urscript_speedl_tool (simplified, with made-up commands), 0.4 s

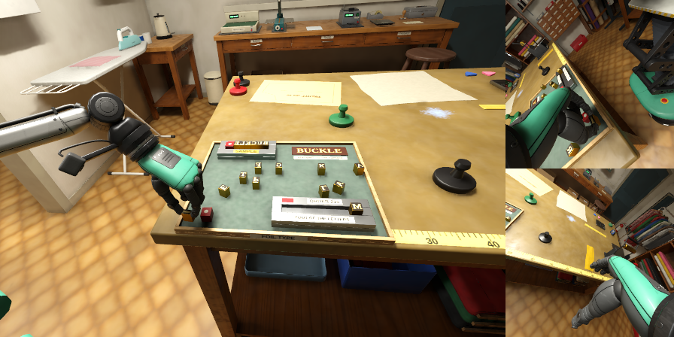R 528 58 42, 0 100 0, 43 0 90, 96, tips 15 -12 123, 21 106 124, 4 106 125, -13 107 122, -28 104 102. L -155 352 317, 0 100 0, -96 0 29, 7, tips 15 -31 124, 15 -61 125, 7 -44 69, -10 -40 61, -21 -39 55. Base. Head 26 31. Camera 401, -4 62 78, 100 7 0

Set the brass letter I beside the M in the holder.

right: speedl(in_tool([0.001, -0.001, 0.000, 0.00, 0.00, 0.00]), a=5)
right: rq_move(0)
right: set_thumb([0.000, 0.000, 0.000])
right: set_index([0.000, 0.000, 0.000])
right: set_middle([0.000, 0.000, 0.000])
right: set_ring([0.000, 0.000, 0.000])
right: set_little([0.000, 0.000, 0.000])
left: speedl(in_tool([-0.032, -0.105, -0.068, -0.07, 0.04, -0.57]), a=5)
left: rq_move(255)
left: set_thumb([0.000, 0.000, 0.000])
left: set_index([0.003, 0.000, 0.000])
left: set_middle([0.000, 0.000, -0.012])
left: set_ring([0.000, 0.000, -0.004])
left: set_little([-0.003, -0.003, -0.007])
set_base([0.000, 0.000, 0.000])
set_head([0.00, 0.00])
